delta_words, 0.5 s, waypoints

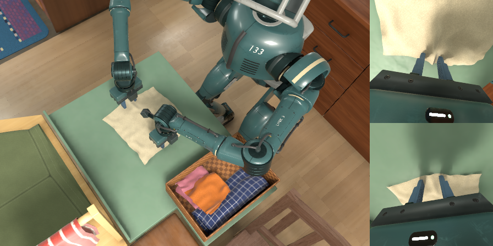R -160 1199 638, 0 100 0, 75 0 67, 38. L -17 1199 478, 0 100 0, 75 0 67, 31. Base. Camera 1212, 4 91 42, 100 -4 0

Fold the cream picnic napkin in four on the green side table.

R left 1 down 6 away 1 open 3 L down 6 tipaway 0 open 9 B500500500
